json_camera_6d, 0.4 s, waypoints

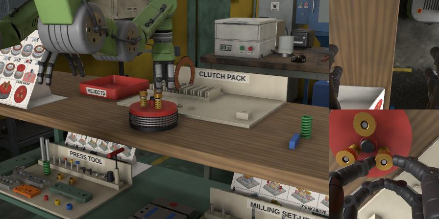R -3 -63 1295, 1 96 27, -13 -27 95, 18, tips 18 -16 146, 18 17 146, -18 4 141, -18 -4 141. L -334 -107 1349, 2 96 27, -55 24 -80, 126, tips 18 74 147, 18 -74 147, -18 -74 147, -18 74 147. Base. Camera 1302, -2 -96 -28
{"right": {"position": [-0.003, -0.063, 1.295], "rotation": [-0.992, 0.048, -0.120, -0.129, -0.271, 0.954], "gripper": 0.018, "thumb": [0.018, -0.016, 0.146], "index": [0.018, 0.017, 0.146], "middle": [-0.018, 0.004, 0.141], "ring": [-0.018, -0.004, 0.141]}, "left": {"position": [-0.334, -0.107, 1.349], "rotation": [0.835, 0.135, -0.533, -0.550, 0.240, -0.800], "gripper": 0.126, "thumb": [0.018, 0.074, 0.147], "index": [0.018, -0.074, 0.147], "middle": [-0.018, -0.074, 0.147], "ring": [-0.018, 0.074, 0.147]}, "base": [0.000, 0.000, 0.000]}

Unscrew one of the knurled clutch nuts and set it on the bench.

{"right": {"position": [-0.004, -0.064, 1.298], "rotation": [-0.948, 0.099, -0.302, -0.318, -0.254, 0.914], "gripper": 0.003, "thumb": [0.018, 0.024, 0.118], "index": [0.018, -0.036, 0.103], "middle": [-0.018, -0.034, 0.109], "ring": [-0.018, 0.034, 0.109]}, "left": {"position": [-0.334, -0.107, 1.349], "rotation": [0.835, 0.135, -0.533, -0.550, 0.240, -0.800], "gripper": 0.126, "thumb": [0.018, 0.074, 0.147], "index": [0.018, -0.074, 0.147], "middle": [-0.018, -0.074, 0.147], "ring": [-0.018, 0.074, 0.147]}, "base": [0.000, 0.000, 0.000]}
